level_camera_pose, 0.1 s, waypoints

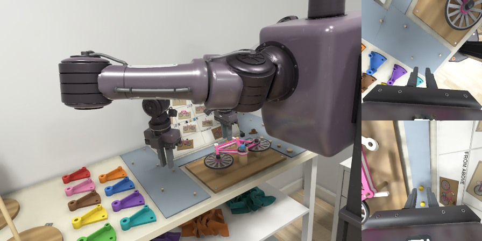R 140 538 1080, 0 100 0, -48 0 88, 25. L -104 446 752, 0 100 0, 85 0 -52, 19. Base. Camera 1376, -5 37 93, 99 13 0
R535634520500600500452500588025 L474611438500600500585500448019 B500500500

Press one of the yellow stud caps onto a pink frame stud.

R535638520501600500452500588025 L474612438
